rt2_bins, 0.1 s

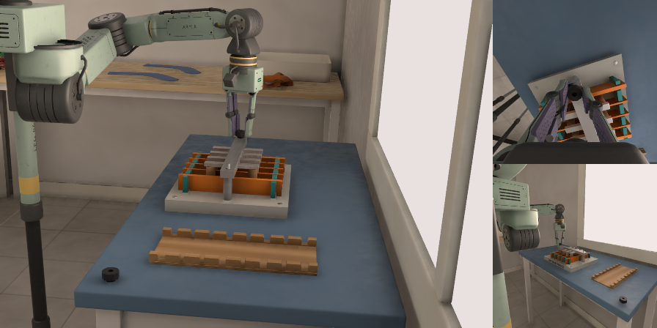R 590 248 116, 0 0 -100, 95 -31 0, 24. Base. Camera 728 -1208 468, -8 95 -29, 99 9 4

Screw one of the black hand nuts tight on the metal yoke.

0 128 128 128 128 128 84 224 128 128 128
